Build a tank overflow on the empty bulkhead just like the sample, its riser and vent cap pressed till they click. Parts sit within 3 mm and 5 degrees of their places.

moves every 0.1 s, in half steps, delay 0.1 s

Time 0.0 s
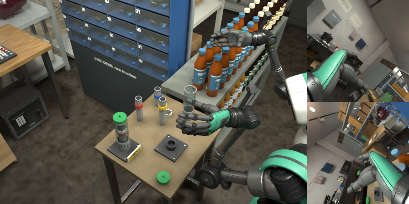C544 R575645493436487424423506564096t515488623i521606624m504606625r487607622l472604602e667724509 L525644395407490535530530590096t515512623i521394624m504394625r487393622l472396602e559741398

hold
R501496498 L501496498e508498508
R503482497e515474502 L503484497e526490520
R507468494502500501500e527454501 L507470494502500501500e543478522
R509456494e530442496 L507458494e552468517
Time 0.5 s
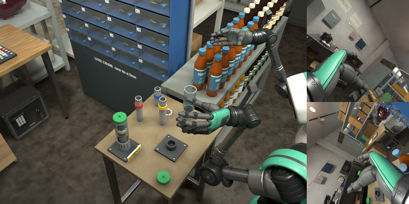C544 R575642492436487424423505564096t515488623i521606624m504606625r487607622l472604602e668722509 L525641395407490535531530590096t515512623i521394624m504394625r487393622l472396602e561739400

R505450495e525436491 L505450495e552458515
R501444498500500500500e521430492 L501444496e548448516
R500452500e518438491 L499452498e543456507
R500462500e518446489 L500460500e541462497
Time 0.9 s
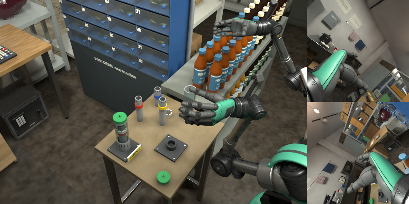C544 R576629491437487424423504564096t515488623i521606624m504606625r487607622l472604602e674708508 L526629394407489535531529591096t515512623i521394624m504394625r487393622l472396602e572730405

R499464502e517450487 L500462500e537464492
R500458500e513444488 L500458500e536458497
R500462500e513448488 L500462500e536462495
R500464500e513450488 L501464502e533462493
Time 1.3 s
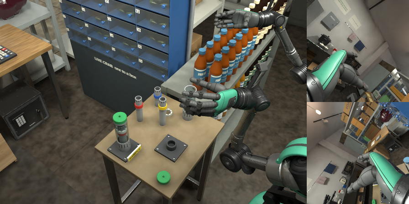C544 R576620491437487424423504564096t515488623i521606624m504606625r487607622l472604602e677696505 L526620394407489535530529591096t515512623i521394624m504394625r487393622l472396602e580720404

R499464502e511448489 L498460501e532458496
R498460501e511446489 L498458501e533454499
R498460501e510446489 L498462501e532456498
R499466502e510450489 L498466501e532460496
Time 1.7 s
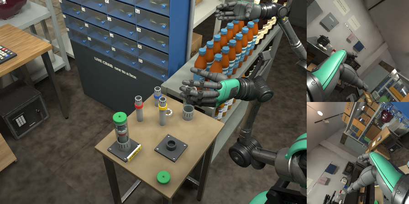C544 R576612492437487424423504564096t515488623i521606624m504606625r487607622l472604602e679685503 L526611395407489535531529591096t515512623i521394624m504394625r487393622l472396602e587711404

R499468502e510452489 L499466502e533458499
R497468503499500498500e510452491 L499466502e535458501
R497476503e512458491 L497474503498500499500e539464498
R497488503e511472493 L497488503e537476498
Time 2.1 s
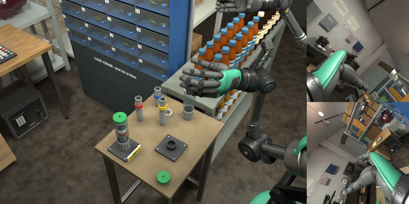C544 R575604492436487424423505563096t515488623i521606624m504606625r487607622l472604602e681674501 L525604395407489535531529591096t515512623i521394624m504394625r487393622l472396602e594702403

R498500501e507488496 Le526490503
R499504502498500499500
hold
hold
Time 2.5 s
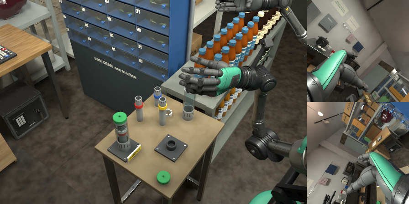C544 R575604493436487424423506563096t515488623i521606624m504606625r487607622l472604602e683670500 L525603395407490535531530590096t515512623i521394624m504394625r487393622l472396602e600699403

hold
E499504
E496523
L500500500 E491552
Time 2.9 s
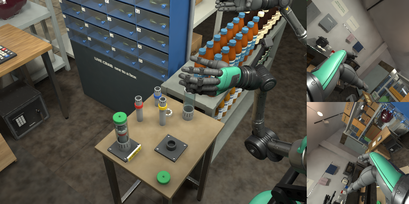C544 R575604493436487424423506563096t515488623i521606624m504606625r487607622l472604602e683670500 L525603395407490535531530590096t515512623i521394624m504394625r487393622l472396602e599699404

E486578
E484587
E487573
E492545
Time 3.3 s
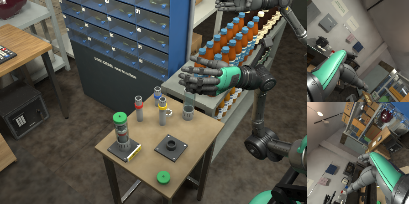C544 R575604493436487424423506563096t515488623i521606624m504606625r487607622l472604602e683670500 L525603396407490535531530590096t515512623i521394624m504394625r487393622l472396602e599699404

hold
hold
hold
hold
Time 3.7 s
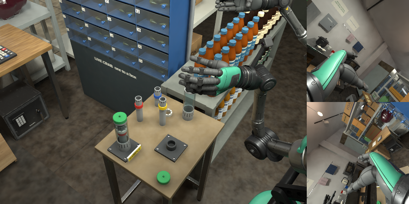C544 R575604493436487424423506563096t515488623i521606624m504606625r487607622l472604602e683670500 L525603396407490535531530590096t515512623i521394624m504394625r487393622l472396602e599699404

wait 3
Li501500500r500505501
Lm501500500r500528499l501515506
Li502500500m502500500r501560478l505546502
Lr502559452l507563478
Lr504535447l506548454
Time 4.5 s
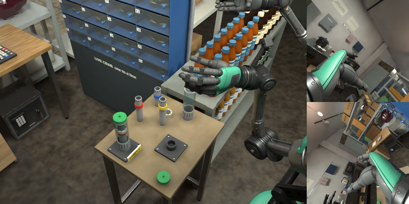C544 R575604493436487424423506563096t515488623i521606624m504606625r487607622l472604602e683670500 L525603396407490535531530590096t515512623i523395624m505394625r486440612l474428609e599699404

Lr502508466l504519457
Ll500500479
Ll500498494
L498508505496502499500t500496501i501507501m500504500r500500499l500500497e494508489
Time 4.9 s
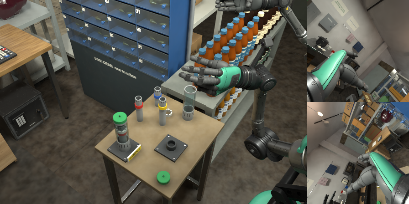C544 R575604493436487424423506563096t515488623i521606624m504606625r487607622l472604602e683670500 L525603396407490535531530590096t515512623i523394624m506394625r490460567l478461562e599699404

L490526519485508499500t500490501i501513501m500510500e476530462
R499502498 L482542532476512498500t500489501i500514501m500512500e462546433
L477552542470516498500t500487500i500512500m500512500e456548416
L475556545465518497500t500488500i500511500m500512500e454542406
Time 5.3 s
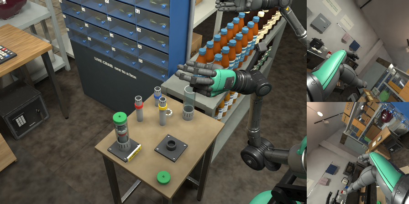C544 R575604493436487424423506563096t515488623i521606624m504606625r487607622l472604602e683670500 L522609401409496542537541584080t515502624i524408626m506404625r490460566l478461559e595704396

L476558547465520497500t500487500i500510500m500512500e453534402
L476556547465520497500t500493500i500504500m500510500e452522400
L476556547465518497500t500495500i500503500m500505500e455510403
L474556547465518497500m500501500e468504420
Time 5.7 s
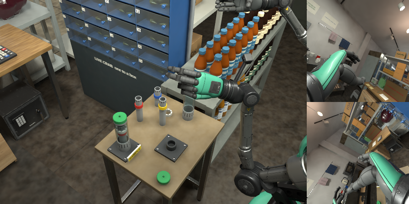C544 R575604493436487424423506563096t515488623i521606624m504606625r487607622l472604602e683670500 L516622411416510553548559565056t515489624i524418626m506418625r490460566l478461559e586712375

L474556547467520497500t500487499i499508499m500505499r500500498l501499499e481502441
L474556547467520497500t500498500i500501500m501501500r499500500l501500500
L476556547465518497500r500500501
L476556547465518497500r500500501l500500501
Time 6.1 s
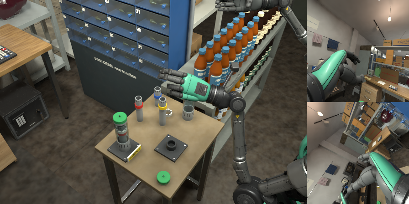C544 R575604493436487424423506563096t515488623i521606624m504606625r487607622l472604602e683670500 L511635421424526559557571542045t515482624i523423625m506421625r490460565l479461559e581712361

L474556547465518497500
L474556547465518497500
L475556549467518497500
L475554549467520497500e468474475
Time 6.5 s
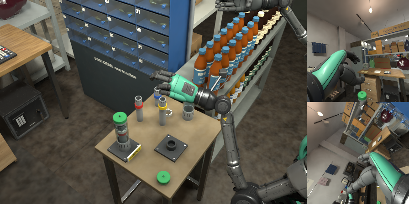C544 R575604493436487424423506563096t515488623i521606624m504606625r487607622l472604602e683670500 L505647431432544559562577515050t515486624i524420626m507420625r490460566l479461560e577710354

L475554549467520497500e464470477
L474556547465518497500
L475556549465518497500
L476554551468518499500
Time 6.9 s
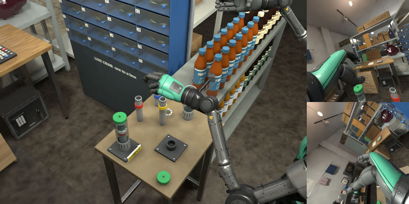C544 R575604493436487424423506563096t515488623i521606624m504606625r487607622l472604602e683670500 L500660441442560554565575487050t515486624i524420626m507420625r490460566l479461560e570704350

L475556549468518499500
L475556549467518497500
L474554552467518497500
L474554552466520499500
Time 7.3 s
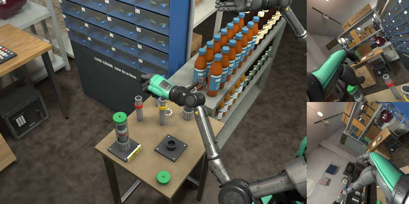C544 R575604493436487424423506563096t515488623i521606624m504606625r487607622l472604602e683670500 L494673452450574545563567461050t515486624i524420626m507420625r490460566l479461560e564698351

L476556551466520499500
L476556551467518497500
L476556553467518497500
L474556554468518499500
